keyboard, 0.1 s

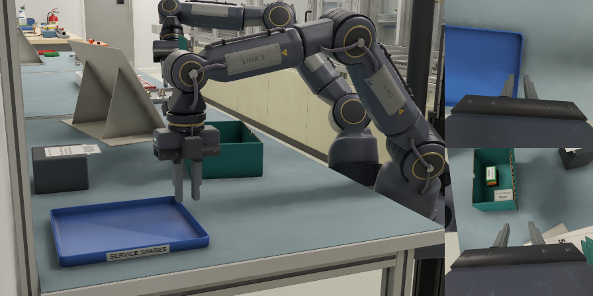R -130 224 1605, 9 83 -55, -99 0 -16, 40. L -63 344 1006, 0 100 0, 94 0 34, 21. Base. Camera 397, 0 25 97, 100 0 0

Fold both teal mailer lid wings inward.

L> d2 r10 q1
